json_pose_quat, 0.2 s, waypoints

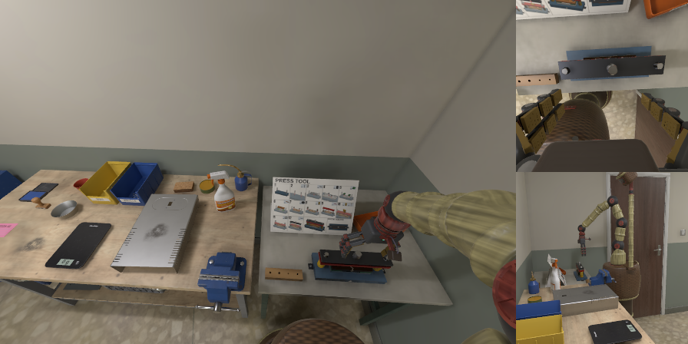R 365 -170 1082, 0 0 -100, -2 -100 0, 132. Base. Camera 58 192 1753, 73 3 -68, 5 -100 0
{"arm": {"position": [0.365, -0.170, 1.082], "rotation": [0.001, -1.000, 0.012, 0.002], "gripper": 0.132}, "base": [0.000, 0.000, 0.000]}

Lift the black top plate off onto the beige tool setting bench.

{"arm": {"rotation": [-0.001, -1.000, 0.011, 0.000]}, "base": [0.018, -0.032, 0.027]}
